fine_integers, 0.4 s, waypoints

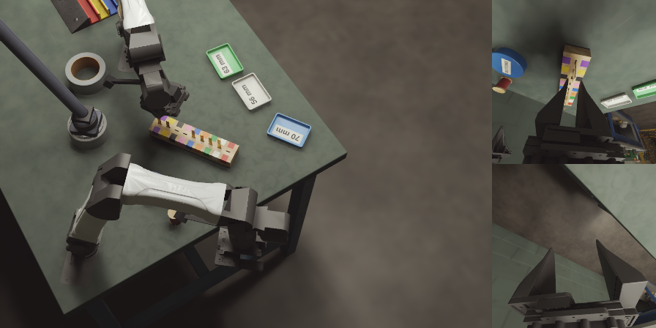R 398 -296 122, 5 6 -100, 1 100 6, 75. L 183 34 95, 26 -7 -96, 28 96 1, 20. Camera 477 -766 1475, -4 45 -89, 99 13 2
39775,-29569,12191,210,30915,940,7500,18280,3409,9522,4107,28399,-473,2000

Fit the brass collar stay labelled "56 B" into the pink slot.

39774,-29557,12191,206,30915,940,7500,20373,2814,9638,4016,28454,-435,2000
